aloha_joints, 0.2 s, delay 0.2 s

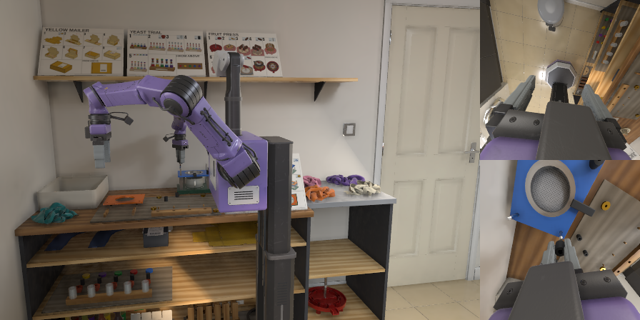R joints 140 39 -75 67 56 -83 81, 231 -773 1048, 0 0 -100, -56 83 0, 19. L joints 145 19 51 84 -5 -104 77, 499 97 1208, 0 0 -100, 0 -100 0, 94. Torso joints 780. Base. Camera 273 1319 1417, -18 -97 -17, -98 18 0
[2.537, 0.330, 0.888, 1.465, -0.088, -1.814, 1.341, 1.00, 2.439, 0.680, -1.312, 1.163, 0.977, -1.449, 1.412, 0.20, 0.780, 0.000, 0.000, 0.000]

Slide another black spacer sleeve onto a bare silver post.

[2.538, 0.330, 0.888, 1.465, -0.087, -1.816, 1.341, 1.00, 2.390, 0.683, -1.288, 1.200, 1.001, -1.392, 1.367, 0.00, 0.779, 0.000, 0.000, -0.001]
